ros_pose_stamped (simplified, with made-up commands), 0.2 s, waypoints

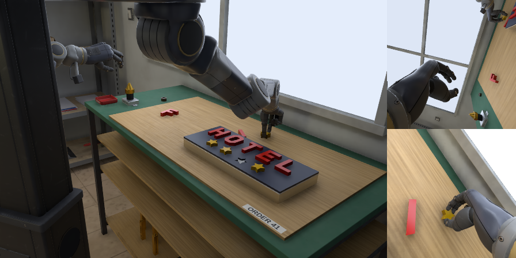R 708 -361 30, 0 0 -100, 99 -14 0, 19, tips 15 25 125, 24 60 126, 7 57 126, -10 40 66, -21 39 59. L 565 211 273, 82 0 -57, -36 78 -52, 22, tips 15 -28 124, 24 -65 126, 6 -65 125, -10 -40 66, -21 -39 60. Base. Camera -502 -443 533, 88 28 -39, 31 -95 1
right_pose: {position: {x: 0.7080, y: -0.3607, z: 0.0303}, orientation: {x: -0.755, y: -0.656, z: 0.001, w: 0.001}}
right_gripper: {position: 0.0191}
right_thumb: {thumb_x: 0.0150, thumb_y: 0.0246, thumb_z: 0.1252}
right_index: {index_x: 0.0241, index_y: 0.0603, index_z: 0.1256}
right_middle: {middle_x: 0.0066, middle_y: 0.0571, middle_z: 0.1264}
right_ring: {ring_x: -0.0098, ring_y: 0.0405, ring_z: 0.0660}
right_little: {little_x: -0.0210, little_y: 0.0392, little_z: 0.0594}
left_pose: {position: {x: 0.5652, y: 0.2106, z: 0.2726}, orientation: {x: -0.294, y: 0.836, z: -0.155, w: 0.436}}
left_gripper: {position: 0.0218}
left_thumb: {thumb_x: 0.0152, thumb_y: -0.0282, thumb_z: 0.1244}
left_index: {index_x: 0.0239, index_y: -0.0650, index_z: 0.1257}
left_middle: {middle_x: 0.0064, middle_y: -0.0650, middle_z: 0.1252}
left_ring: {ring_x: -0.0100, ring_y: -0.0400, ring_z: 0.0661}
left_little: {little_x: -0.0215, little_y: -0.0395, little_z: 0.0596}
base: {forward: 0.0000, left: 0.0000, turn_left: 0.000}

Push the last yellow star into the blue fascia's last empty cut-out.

right_pose: {position: {x: 0.7086, y: -0.3613, z: 0.0299}, orientation: {x: -0.754, y: -0.657, z: 0.000, w: -0.001}}
right_gripper: {position: 0.0045}
right_thumb: {thumb_x: 0.0151, thumb_y: 0.0272, thumb_z: 0.1248}
right_index: {index_x: 0.0234, index_y: 0.0553, index_z: 0.1258}
right_middle: {middle_x: 0.0065, middle_y: 0.0564, middle_z: 0.1255}
right_ring: {ring_x: -0.0099, ring_y: 0.0402, ring_z: 0.0655}
right_little: {little_x: -0.0214, little_y: 0.0392, little_z: 0.0587}
left_pose: {position: {x: 0.5654, y: 0.2106, z: 0.2726}, orientation: {x: -0.294, y: 0.838, z: -0.152, w: 0.434}}
left_thumb: {thumb_x: 0.0151, thumb_y: -0.0283, thumb_z: 0.1244}
left_index: {index_x: 0.0239, index_y: -0.0651, index_z: 0.1257}
left_middle: {middle_x: 0.0064, middle_y: -0.0648, middle_z: 0.1251}
left_ring: {ring_x: -0.0101, ring_y: -0.0399, ring_z: 0.0661}
left_little: {little_x: -0.0209, little_y: -0.0396, little_z: 0.0590}
base: {forward: 0.0000, left: -0.0002, turn_left: 0.001}
